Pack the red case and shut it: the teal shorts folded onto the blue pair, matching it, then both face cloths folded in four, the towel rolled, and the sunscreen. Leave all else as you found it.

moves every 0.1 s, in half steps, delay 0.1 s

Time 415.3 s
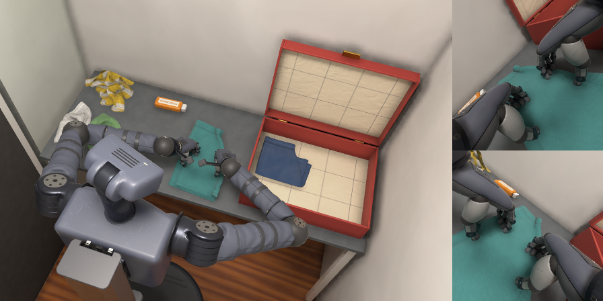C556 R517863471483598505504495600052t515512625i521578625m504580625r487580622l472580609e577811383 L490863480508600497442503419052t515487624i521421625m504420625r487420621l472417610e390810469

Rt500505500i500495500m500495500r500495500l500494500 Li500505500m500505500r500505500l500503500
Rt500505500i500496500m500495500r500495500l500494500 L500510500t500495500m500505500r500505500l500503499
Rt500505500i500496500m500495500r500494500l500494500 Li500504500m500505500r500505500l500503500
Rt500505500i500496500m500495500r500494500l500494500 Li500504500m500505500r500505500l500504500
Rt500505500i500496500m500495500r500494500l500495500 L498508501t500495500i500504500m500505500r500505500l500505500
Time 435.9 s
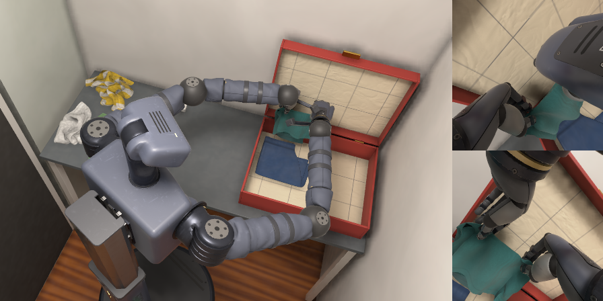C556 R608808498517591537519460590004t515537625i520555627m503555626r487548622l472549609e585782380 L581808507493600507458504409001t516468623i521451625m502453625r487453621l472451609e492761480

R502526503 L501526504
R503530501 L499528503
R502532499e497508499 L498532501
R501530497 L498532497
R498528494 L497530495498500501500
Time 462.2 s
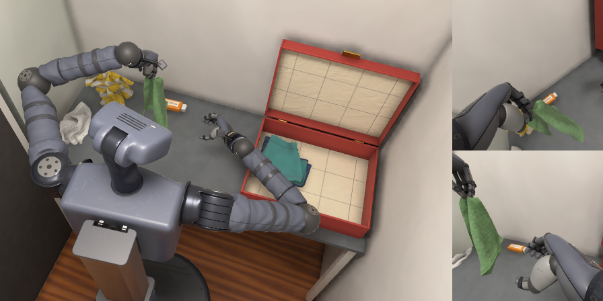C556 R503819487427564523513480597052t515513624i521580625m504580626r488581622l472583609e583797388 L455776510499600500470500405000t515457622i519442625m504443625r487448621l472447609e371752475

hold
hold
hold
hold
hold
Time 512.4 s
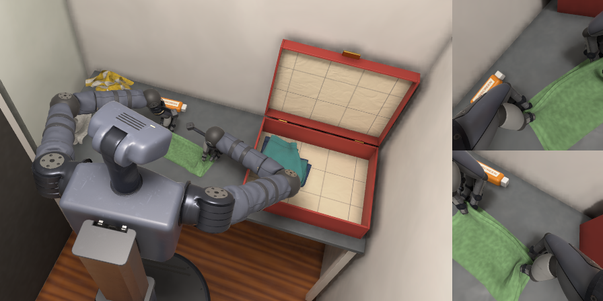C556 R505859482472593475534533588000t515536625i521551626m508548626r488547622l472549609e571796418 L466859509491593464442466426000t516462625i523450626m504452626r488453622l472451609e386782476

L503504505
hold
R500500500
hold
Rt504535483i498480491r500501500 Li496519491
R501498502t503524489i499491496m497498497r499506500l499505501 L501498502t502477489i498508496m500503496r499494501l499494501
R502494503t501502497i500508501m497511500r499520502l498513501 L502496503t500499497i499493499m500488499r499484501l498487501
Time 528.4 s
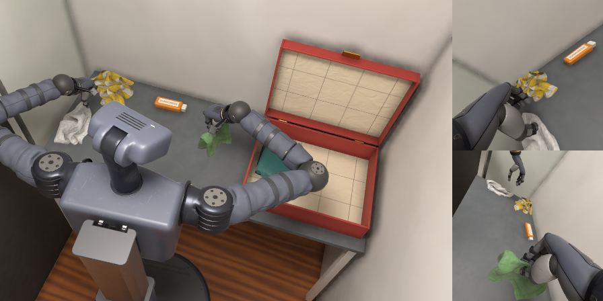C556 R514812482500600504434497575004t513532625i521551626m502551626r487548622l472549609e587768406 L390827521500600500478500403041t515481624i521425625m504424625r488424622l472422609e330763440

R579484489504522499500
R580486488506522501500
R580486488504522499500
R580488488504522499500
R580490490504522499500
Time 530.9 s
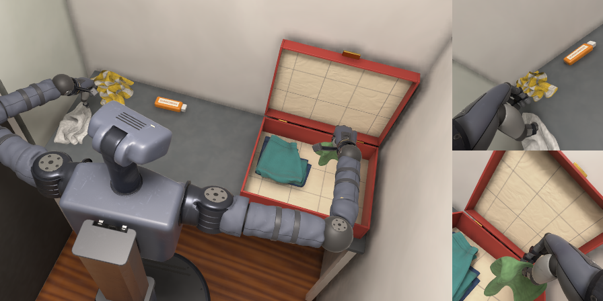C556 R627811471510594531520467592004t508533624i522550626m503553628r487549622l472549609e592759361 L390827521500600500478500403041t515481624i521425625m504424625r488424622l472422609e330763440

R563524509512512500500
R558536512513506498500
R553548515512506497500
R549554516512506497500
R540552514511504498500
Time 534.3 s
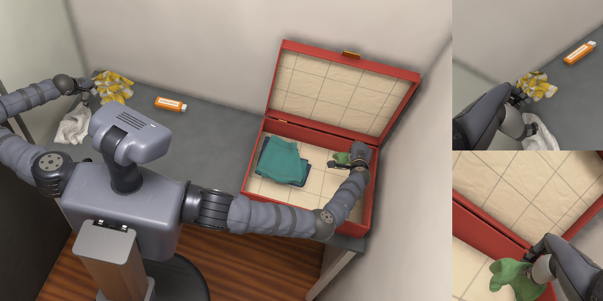C556 R648839475515588545527453584004t508533624i522550626m503553628r487549622l472549609e590783374 L390827521500600500478500403041t515481624i521425625m504424625r488424622l472422609e330763440

R490514466e496506464
R490514466e494510466
R490516466e492512467
R489518469497500502500e494510473
R490520471495500503500
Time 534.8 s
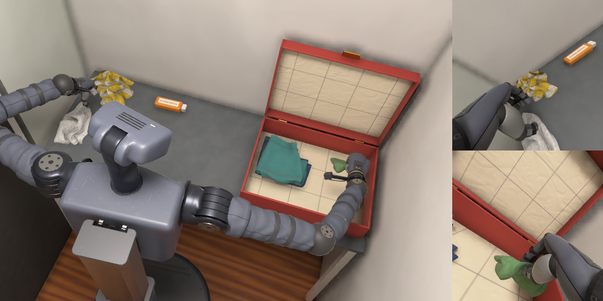C556 R645843466515588544527453584004t508533624i522550626m503553628r487549622l472549609e588786364 L390827521500600500478500403041t515481624i521425625m504424625r488424622l472422609e330763440

R489524472495500503500
R490526473494500502500e495508482
R492526474494500502500
R493526476492500503500
R493528478491500504500
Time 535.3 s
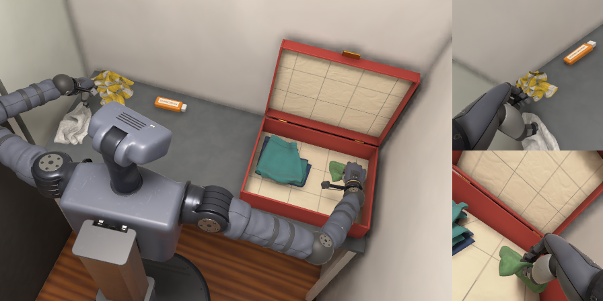C556 R643849459513591540528458587004t508533624i522550625m503553628r487549622l472549609e587787360 L390827521500600500478500403041t515481624i521425625m504424625r488424622l472422609e330763440

R495528482491500504500
R496526486492500503500
R496518491494500502500
R498510494
hold
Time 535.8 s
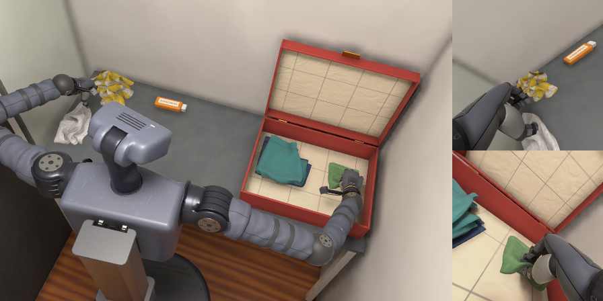C556 R641856454510594533528466590004t508533624i521549625m503553628r487549622l472549609e587786360 L390827521500600500478500403041t515481624i521425625m504424625r488424622l472422609e329763440

hold
hold
R498504497
R496506493502500499500
R491510489506500498500
R490512485506502498500
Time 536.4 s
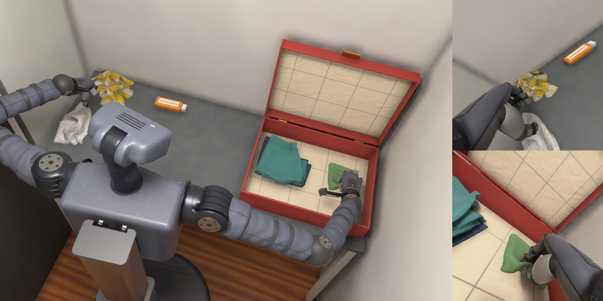C556 R640857453511593535528464589004t508533624i521549625m503553628r487549622l472549609e586788358 L390827521500600500478500403041t515481624i521425625m504424625r488424622l472422609e329763440

R489514483504502499500
R489514483r501494497
R490514485
R492514488500500500500
hold
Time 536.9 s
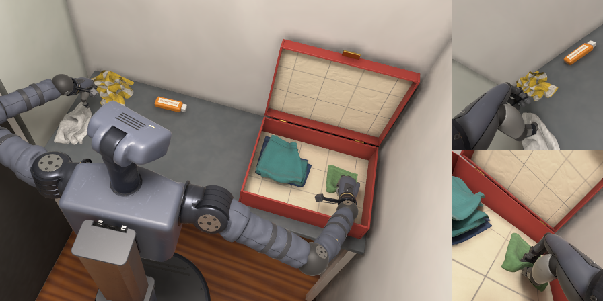C556 R638858450513592537528461587004t508533624i521549625m503553628r487548622l472549609e584791353 L390827521500600500478500402041t515481624i521425625m504424625r488424622l472422609e329763440

hold
hold
R498508497t510536485r502496498
R498504497498498504500t509526491i498489495m501492495r501502500l499505501
R498502497t508507498i500506500m501506497r499513501l498512501
R498500497t507493500i500518500m501515497r499518501l499523501
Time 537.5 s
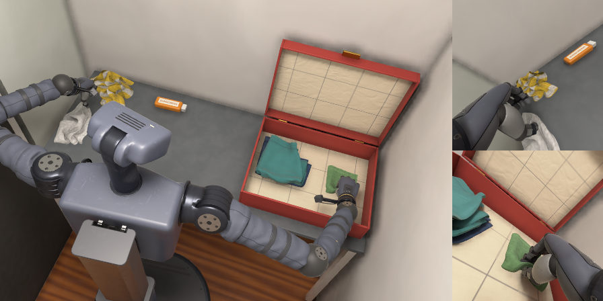C556 R638858449512592537528461588005t508533624i521550626m503554628r487549622l472551610e584791353 L390827521500600500478500403041t515481624i521425625m504424625r488424622l472422609e330763440

Rt507491500i500518500m501514498r501515500l500517500
R500498500t505489500i500516499m501512499r502510499l501509499
Rt502495500i500506499m500504500r501506499l502503499
Rt500499500i500501500
Rt499501500i500498500m500498500
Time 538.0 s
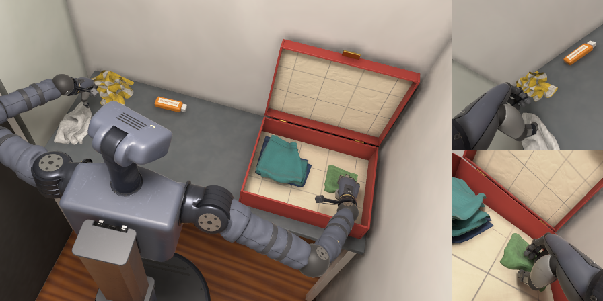C556 R638858449511592537528462588033t516523624i521571625m504571625r488569621l472571610e584790352 L390827521500600500478500403041t515481624i521425625m504424625r488424622l472422609e330763440

hold
Ri500499500
hold
R500498500
R501486497
R499470491
R497454485
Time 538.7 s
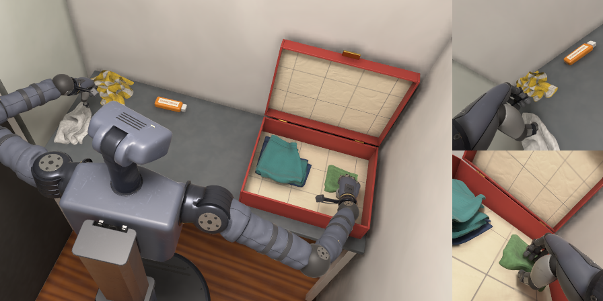C556 R638854448511592537528462588030t515524624i521569625m504569625r488570621l473572610e585787351 L390827522500600500478500403041t515481624i521425625m504424625r488424622l472422609e329763440

R496442483497498499500e507450474
R496434486488494500500e513434484
R494434487481488503500e514430493
R492436491478486503500e509448496
R493438490478488503500e501478494
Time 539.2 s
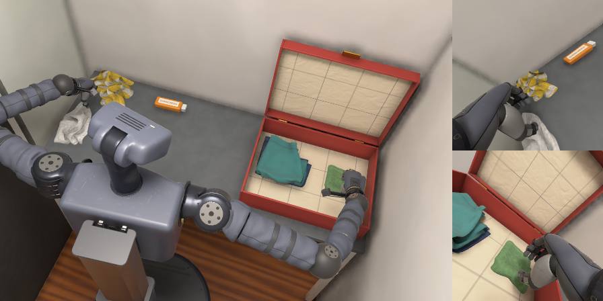C556 R636837444508596526521473594030t515524624i521569625m504569625r488570621l473572610e587772346 L390827521500600500478500403041t515481624i521425625m504424625r488424622l472422609e329764440

R495448489481490503500e498498497
R498462489487492502500e499502498
R499480496494496502500e500502500
hold
hold
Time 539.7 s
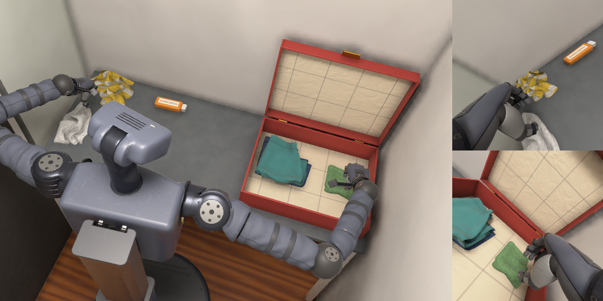C556 R635829442505599517516483597030t515524624i521569625m504569625r488570621l473572610e587771346 L390827521500600500478500403041t515481624i521425625m504424625r488424622l472422609e330763440

hold
hold
Re497514499
Re494526499
Re493534500
Re494534502
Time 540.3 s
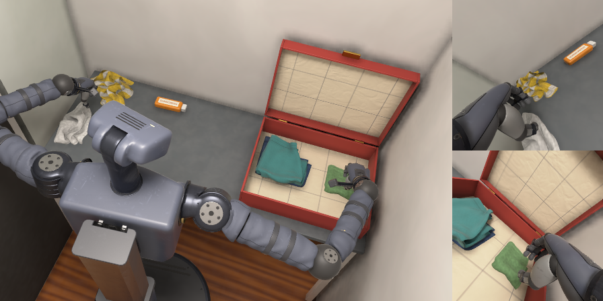C556 R635829442505598517516483597030t515524624i521569625m504569625r488570621l473572610e586776346 L390827521500600500478500403041t515481624i521425625m504424625r488424622l472422609e330763440

R498500501e492536503
Re489544505
Re488544508
Re489542509
Re487546513
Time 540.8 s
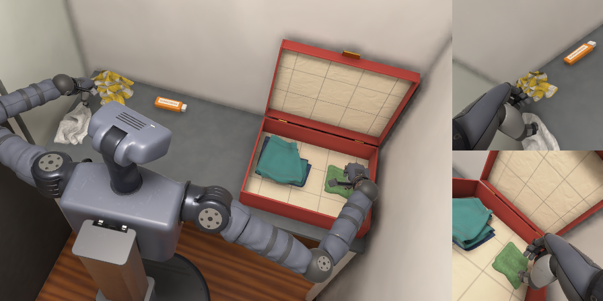C556 R635829442505598517517483597030t515524624i521569625m504569625r488570621l473572610e583787347 L390827521500600500478500403041t515481624i521425625m504424625r488424622l472422609e330763440

Re487546516
R495498503t500494500i500506500m500506500r500506500l500506500e487540516 L499500498t500505500i500495500m500495500r500495500l500495500
R479492509499498503500t500492500i500509500m500509500r500508500l500509500e491522508 L497506495500498500500
R462480515499498506500r500507500 L494510487500494500500
R440470525499498510500t500496500 L491516482500492500500
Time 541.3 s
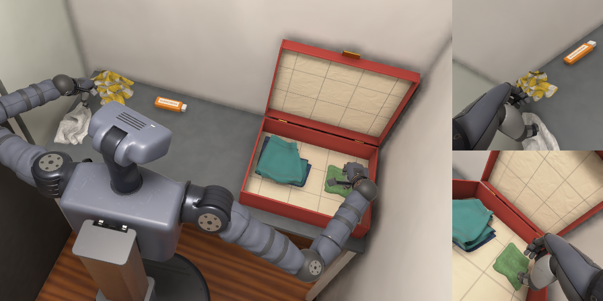C556 R632828443503599517516483597042t515518624i521576625m504576625r488576621l473579610e580795350 L390827521500600500479500402050t515485624i521421625m504420625r487420622l472418609e329763439

R423464532499496513500 L487520477500490500500
R415464534499496513500 L487522477500488500500
R415468534500496514500 L487522477499488498500
R415474534498496516500 L488522479500488500500
R414480533498496516500e509486506 L490522478500490500500
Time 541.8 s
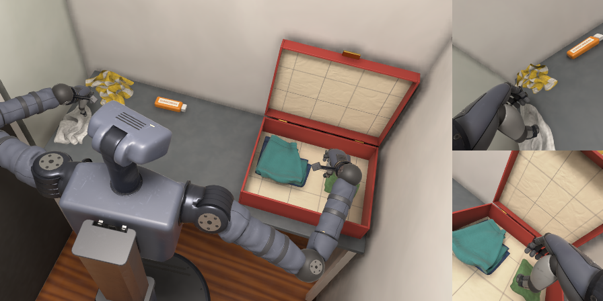C556 R610819452491598516515486598047t515516624i521578625m504578625r488578621l473580610e582793351 L386833515500600500489500401051t515486624i521420625m504419625r487419622l472417609e327764435

R413488531500496514500e509488506 L490520481500490500500
R412494529499496517500 L488520479499488503500
R413498531499494520500 L488520479499488503500
R413500531498494523500 L491520479499490503500
R412500529497494524500 L491520479499490506500
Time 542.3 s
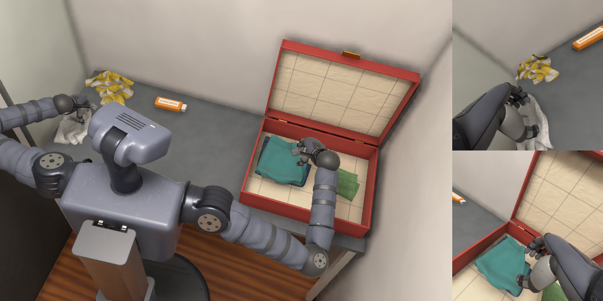C556 R585817460475596513512490599047t515516624i521578625m504578625r488578621l473580610e584790354 L383838509499600500500500400051t515486624i521420625m504419625r487419622l472417609e326765433

R412500529497494524500 L490518481501488504500
R411500532498496523500 L490520481501488504500
R410500531498496523500 L490520481499488506500
R410502531498496523500 L492520481499490506500
R410502531498494523500 L493520483501490504500
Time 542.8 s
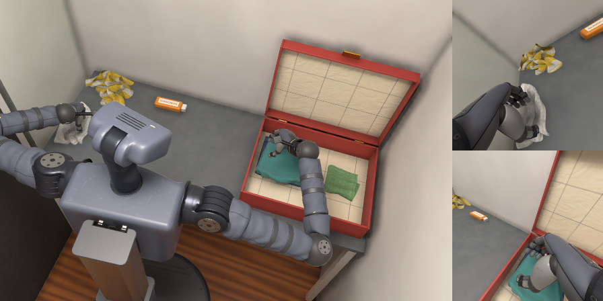C556 R560817468455589508509496599047t515516624i521578625m504578625r488578621l473580610e587789363 L380844503494600499511500401051t515486624i521420625m504419625r487419622l472417609e326767432

R411502532498494523500 L496520486501488504500
R408502532498496523500 L495522489501488504500
R408502532498496523500 L496526491501490504500
R410502531499496520500 L497528492501494504500
R410504531500498519500 L498530494499496503500
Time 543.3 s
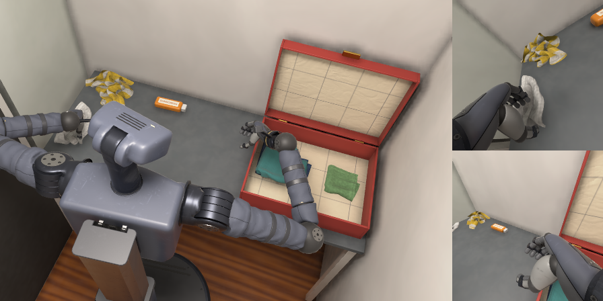C556 R534817477437577504505500600047t515516624i521578625m504578625r488578621l473580610e582801377 L379850500490600499520501402051t515486624i521420625m504419625r487419622l472417609e327769435

R410506531499500517500 L498532497
R409508529501500516500 L498536497
R415510527503500515500 L501536497e508508512
R431510522502500513500 L498530497
R452506515501500509500 L499520498
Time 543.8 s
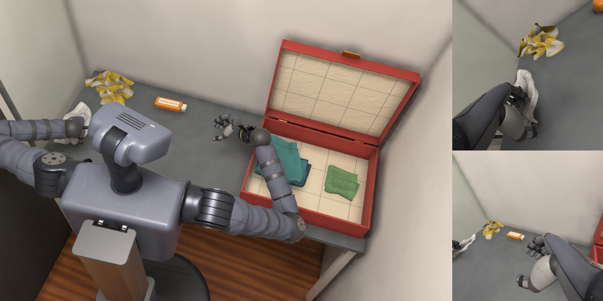C556 R509819485426567503504500600047t515516624i521578625m504578625r488578621l473580610e571813388 L379859499489599499522501402051t515486624i521420625m504420625r488419622l472417609e329772437

R476504507501502504500 L502512499
hold
Lm500500501
hold
L497502499
